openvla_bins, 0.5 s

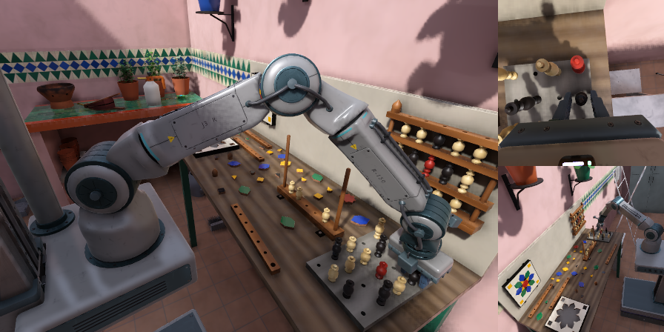R 398 263 609, 29 75 59, 46 43 -78, 35. Base. Camera 564, 1 -88 -48

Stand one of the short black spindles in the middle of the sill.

128 130 129 128 128 128 1 128 128 128
